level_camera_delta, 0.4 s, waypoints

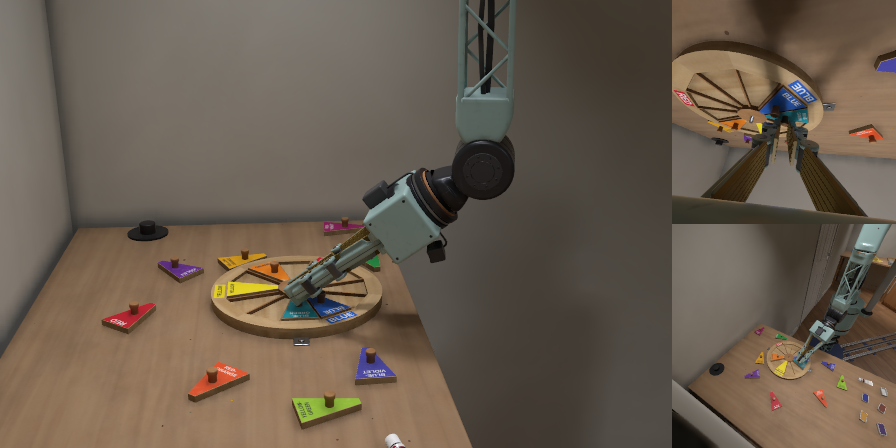R -50 522 1124, -75 64 17, -21 1 -98, 13. Base. Camera 577, 0 35 94, 100 0 0

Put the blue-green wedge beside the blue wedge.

R500501500500500500510 B500500500
